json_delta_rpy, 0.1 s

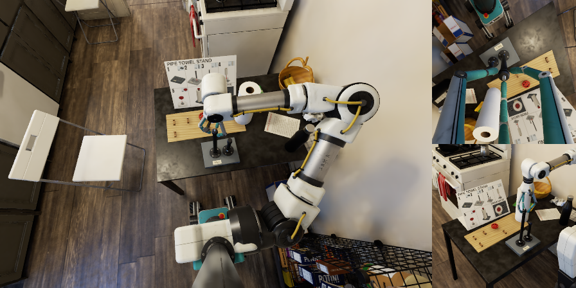R 446 -63 325, 0 0 -100, 86 51 0, 33, tips 0 -23 199, 20 11 199, -20 11 199. Camera 88 -15 1075, 37 -5 -93, -15 -99 0

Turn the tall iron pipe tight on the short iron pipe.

{"arm": {"rotation": {"roll": 0.1, "pitch": 0.0, "yaw": 12.5}, "grip": 0.20}}
